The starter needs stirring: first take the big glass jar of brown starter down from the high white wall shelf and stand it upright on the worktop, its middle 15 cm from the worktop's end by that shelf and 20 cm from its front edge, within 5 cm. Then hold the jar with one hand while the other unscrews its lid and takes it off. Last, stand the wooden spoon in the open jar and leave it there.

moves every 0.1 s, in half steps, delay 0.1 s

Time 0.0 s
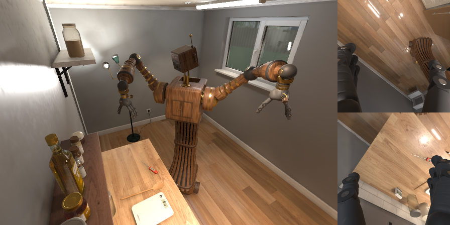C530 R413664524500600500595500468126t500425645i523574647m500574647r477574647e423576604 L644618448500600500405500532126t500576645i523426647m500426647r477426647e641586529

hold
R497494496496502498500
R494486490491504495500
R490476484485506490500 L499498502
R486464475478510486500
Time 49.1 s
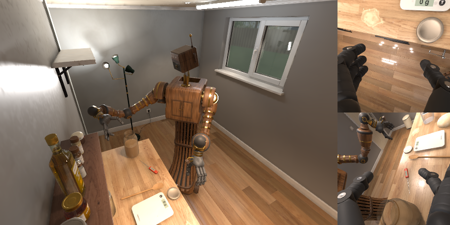C530 R405669483582539458443549434082t500452645i523599632m500553647r477599633e400689568 L537714415485588456446530579100t500560645i523442647m500442647r477442647e567717504

R556450419520524506500t500507493m500488492 L545466496484500505500
R554458418520526506500t500506492m500487487 L526480498490500502500
R551464418520530506500t500507490m500488487 L509492500
R548474421521532507500t500510489m500489492
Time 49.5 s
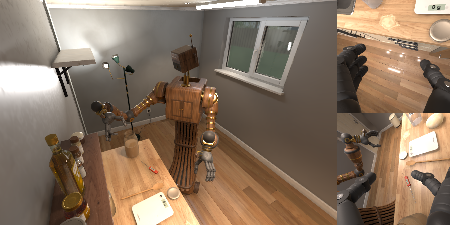C530 R417659464573549452431556453060t500459640i523600631m500537639r477600631e409685548 L547706414481581445445538574100t500560645i523442647m500442647r477442647e580719504

R540484426521532507500t500509492m500490497
R535494433519532507500t500506495m500493499
R530504439519534507500t500504498m500494499
R525514443518534509500t500503500m500494499
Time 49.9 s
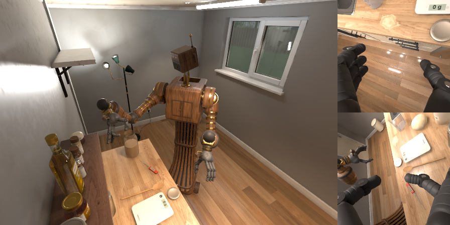C530 R426655447558560445421558480037t500470629i523601631m500525631r477600631e421680534 L547706414481581445445538574100t500560645i523442647m500442647r477442647e580719504

R519522447516534508500t500504501
R514530451516534508500t500505501m500497500
R511538454517534511500t500508499i500501499m500494497r500501499
R509544457516534513500t500515494i500499501m500483490r500499501
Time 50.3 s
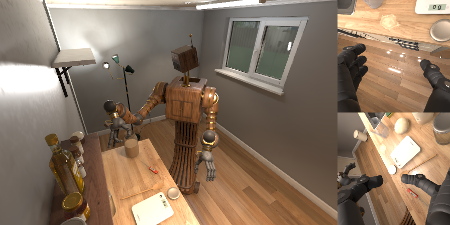C530 R430660435539571441416554509028t500474628i523601631m500519630r477601631e432678525 L547706414481581445445538574100t500560645i523442647m500442647r477442647e580719504

R507550461516532513500t500502500i500502498m500499500r500502498
R502556465516532513500t500505499i500501499m500493498r500501499
R499560468513534514500t500497503i500503497m500510506r500503497
R500566470512534515500i500504497r500504497
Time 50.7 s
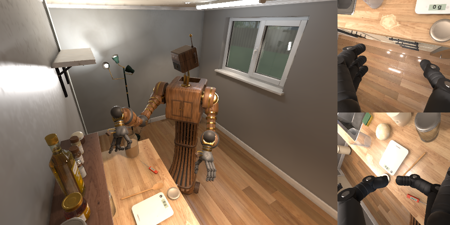C530 R430671426518581444418544536012t500482627i523600632m500512627r477600632e443679520 L547706414481581445445538574100t500560645i523442647m500442647r477442647e580719504

R499568475513532518500 L501498503499500502500
R499568477512532520500
R501572476511530522500i500501499r500501499
R505572478509530522500t500499500
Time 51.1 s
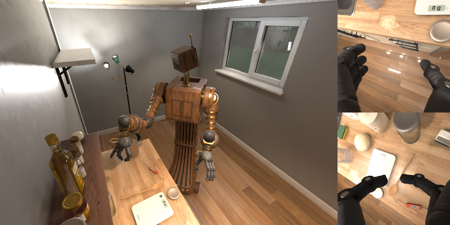C530 R429686420495587451425529560021t500480629i523603629m500519631r477603629e453681518 L547706414481581444444538574100t500560645i523442647m500442647r477442647e581719504

R507570479509532522500
R508568484507532522500
R513562489507530522500
R514556494505530521500
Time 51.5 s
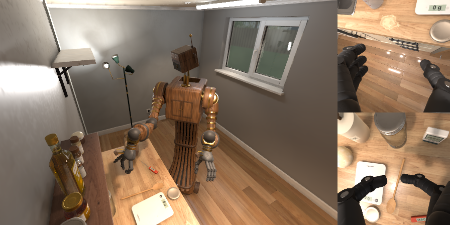C530 R430702415470587461438513577022t500480629i523603629m500519631r477603629e463682517 L547706414481581444444538574100t500560645i523442647m500442647r477442647e581719504

R512546499504528518500
R510536503503524515500
R508524506503518511500
R505514507503510506500
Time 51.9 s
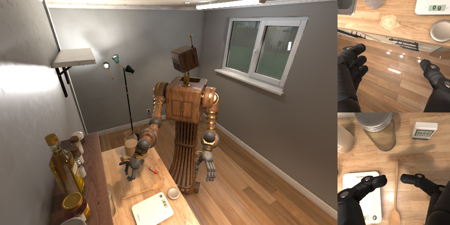C530 R432712415452583473454502589022t500480629i523603629m500519631r477603629e470679515 L547706414481581444444538574100t500560645i523442647m500442647r477442647e581719504

R500504504501504503500
hold
hold
hold
